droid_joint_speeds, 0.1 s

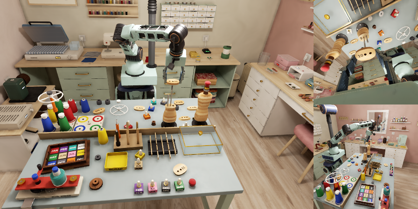R joints 17 54 83 68 -36 107 -117, 463 212 1205, -34 5 -94, -15 -99 0, 69. Torso joints 420. Base. Camera 1389 23 1683, -82 9 -57, 9 100 3

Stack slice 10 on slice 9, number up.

[0.01, -0.10, 0.00, 0.15, 0.01, -0.03, -0.22, 0.57, 0.002, 0.000, 0.000, 0.00]
